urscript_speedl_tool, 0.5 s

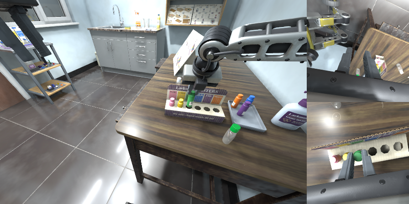R 162 246 374, 8 91 42, 98 0 -19, 18. L -244 61 239, 25 97 -7, 20 2 98, 26. Base. Camera 374, 0 63 78, 100 0 0

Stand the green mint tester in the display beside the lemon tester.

speedl(in_tool([-0.013, 0.000, 0.028, 0.00, 0.00, 0.00]), a=5) # right
rq_move(227) # right
speedl(in_tool([0.000, 0.000, 0.000, 0.00, 0.00, 0.00]), a=5) # left
rq_move(195) # left
set_base([0.000, 0.000, 0.000])
